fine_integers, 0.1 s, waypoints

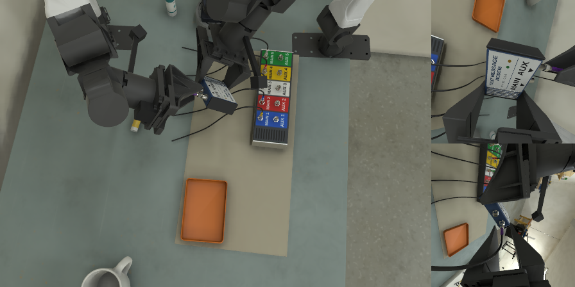R 305 -26 231, 2 85 -53, -37 50 78, 27. L 265 5 166, 38 -50 -78, 0 -84 54, 60. Camera 614 36 929, -29 -2 -96, -5 100 -1
30481,-2635,23108,-4732,25475,14002,2727,26497,500,16576,25328,1386,5001,5960

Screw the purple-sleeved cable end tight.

30582,-2709,22794,-13837,18888,10187,2727,26516,556,16549,25467,1396,4981,4951
